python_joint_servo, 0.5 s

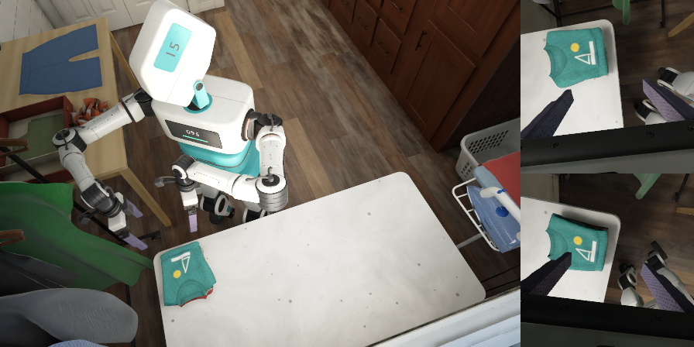R joints 91 36 -81 97 -83 91 -69, 472 -115 1017, -1 17 -99, -77 -63 -10, 128. L joints 111 24 -98 125 -88 76 50, 355 27 1017, 22 -11 -97, -77 -64 -10, 128. Torso joints 390. Base. Camera 707 517 2115, -46 -23 -86, -34 94 -7
right.servo_j([1.592, 0.629, -1.421, 1.688, -1.446, 1.586, -1.198])
right.gripper.move(0.128)
left.servo_j([1.931, 0.425, -1.710, 2.190, -1.534, 1.325, 0.879])
left.gripper.move(0.128)
torso.move(0.390)
base.move(0.000, 0.000, 0.000)

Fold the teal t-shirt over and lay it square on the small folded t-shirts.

finish()
